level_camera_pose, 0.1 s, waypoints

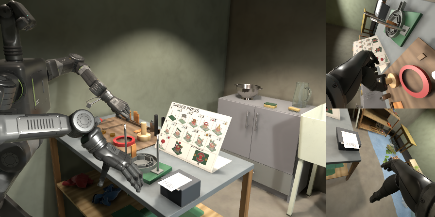R -127 444 703, 0 100 0, 100 0 -4, 96, tips 15 -12 123, 21 106 124, 4 106 125, -13 107 122, -28 104 102. L -205 467 1372, 37 85 39, -72 -1 69, 27, tips 16 -18 107, 16 -76 108, 6 -44 74, -10 -41 66, -21 -39 60. Base. Camera 1434, 0 28 96, 100 -1 0
R468611426500600500600500496096t500500500i500500500m500500500r500500500l500500500 L449617593537585539428499569027t500500500i500500500m500500500r500500500l500500500 B500500500

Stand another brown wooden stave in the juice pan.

L453631619540582541429500570021t500497499i500502500r500500499l501500500
